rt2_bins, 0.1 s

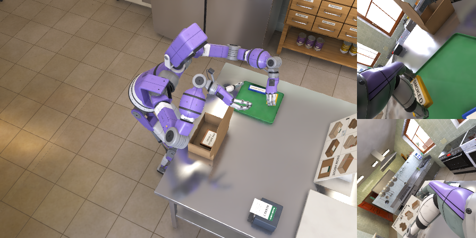R 514 -148 481, 76 62 -16, 61 -78 -14, 96, tips 15 -12 123, 21 106 124, 4 106 125, -13 107 122. L 614 210 79, 31 2 -95, -6 100 0, 81, tips 16 1 125, 21 -97 127, 3 -93 125, -13 -92 121. Base. Camera 689 -1179 1753, -26 50 -82, 91 42 -3

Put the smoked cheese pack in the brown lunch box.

0 128 128 128 128 128 128 0 128 128 128 128 128 128 128 128 128 128 128 128 128 128 128 128 128 128 79 128 128 128 128 128 128 128 128 128 128 128 128 128 128 128
